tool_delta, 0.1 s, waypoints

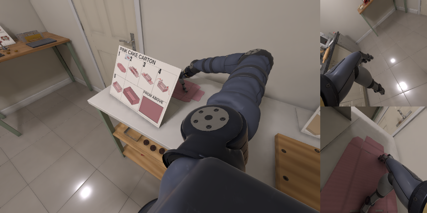R 119 531 706, -1 100 1, -65 -1 76, 96, tips 16 -37 106, 21 131 107, 4 132 107, -13 131 104, -31 125 83. L -534 408 -27, 0 100 0, 85 0 -53, 96, tips 15 12 123, 21 -106 124, 4 -106 125, -13 -107 122, -28 -104 102. Base. Head -58 46. Camera 526, 0 72 70, 100 0 0

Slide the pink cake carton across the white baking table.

R474431507502500501500t498501501i500499500m499490505l500500500 L502500500500500500500 B500500500 E503500
